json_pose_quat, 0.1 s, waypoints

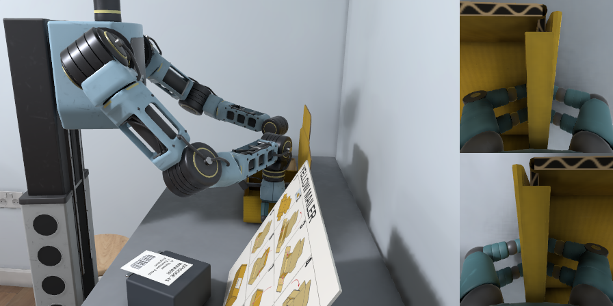R 452 -26 2, -2 0 -100, 17 98 0, 3, tips 19 -10 107, 19 9 106, -19 9 106, -19 -10 106. L 494 210 -1, -2 0 -100, 17 98 0, 6, tips 19 11 107, 19 -11 107, -19 -11 106, -19 11 107. Base. Camera 265 -1012 501, 7 96 -28, 100 -7 0
{"right": {"position": [0.452, -0.026, 0.002], "rotation": [0.012, -0.088, -0.996, 0.001], "gripper": 0.003, "thumb": [0.019, -0.010, 0.107], "index": [0.019, 0.009, 0.106], "middle": [-0.019, 0.009, 0.106], "ring": [-0.019, -0.010, 0.106]}, "left": {"position": [0.494, 0.210, -0.001], "rotation": [0.013, -0.087, -0.996, 0.000], "gripper": 0.006, "thumb": [0.019, 0.011, 0.107], "index": [0.019, -0.011, 0.107], "middle": [-0.019, -0.011, 0.106], "ring": [-0.019, 0.011, 0.107]}, "base": [0.000, 0.000, 0.000]}

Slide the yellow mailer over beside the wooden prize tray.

{"right": {"position": [0.451, -0.025, 0.002], "rotation": [0.011, -0.085, -0.996, 0.000], "gripper": 0.000, "thumb": [0.019, -0.004, 0.103], "index": [0.019, 0.000, 0.098], "middle": [-0.019, -0.002, 0.096], "ring": [-0.019, 0.002, 0.095]}, "left": {"position": [0.493, 0.209, -0.001], "rotation": [0.012, -0.087, -0.996, -0.001], "gripper": 0.000, "thumb": [0.019, 0.009, 0.106], "index": [0.019, -0.009, 0.105], "middle": [-0.019, -0.008, 0.105], "ring": [-0.019, 0.008, 0.105]}, "base": [0.001, 0.000, 0.000]}
